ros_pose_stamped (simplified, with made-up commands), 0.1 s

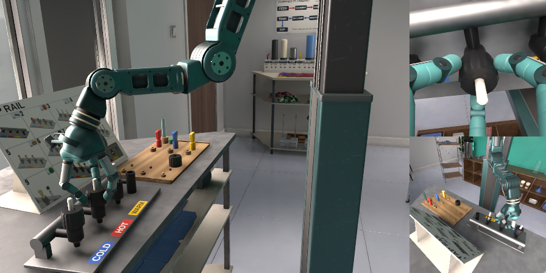R 425 261 96, -7 -8 -99, -64 -76 11, 41, tips 0 -29 152, 25 14 153, -25 15 152. Base. Camera 42 930 439, 18 -94 -29, -98 -18 -3
pose: {position: {x: 0.4253, y: 0.2612, z: 0.0959}, orientation: {x: 0.938, y: -0.341, z: -0.020, w: 0.050}}
gripper: {position: 0.0409}
thumb: {thumb_x: 0.0000, thumb_y: -0.0286, thumb_z: 0.1518}
index: {index_x: 0.0247, index_y: 0.0143, index_z: 0.1527}
middle: {middle_x: -0.0252, middle_y: 0.0146, middle_z: 0.1525}
base: {forward: 0.0000, left: 0.0000, turn_left: 0.000}

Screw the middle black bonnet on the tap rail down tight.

pose: {position: {x: 0.4250, y: 0.2611, z: 0.0955}, orientation: {x: 0.938, y: -0.343, z: -0.020, w: 0.050}}
gripper: {position: 0.0485}
thumb: {thumb_x: 0.0000, thumb_y: -0.0326, thumb_z: 0.1528}
index: {index_x: 0.0297, index_y: 0.0172, index_z: 0.1527}
middle: {middle_x: -0.0302, middle_y: 0.0176, middle_z: 0.1525}
